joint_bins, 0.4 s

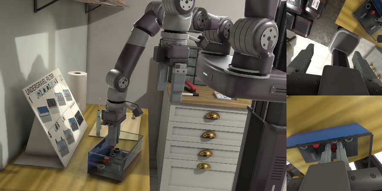R joints -36 80 -5 77 0 28 54, 447 90 78, 0 0 -100, -31 -95 0, 14. L joints 25 -1 29 122 0 31 -10, 303 302 333, -1 -1 -100, 25 -97 0, 94. Torso joints 779. Base. Camera 398 1010 519, -4 -96 -28, -100 2 9

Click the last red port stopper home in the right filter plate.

128 135 128 120 128 128 129 1 128 128 128 128 128 128 128 255 128 128 128 128
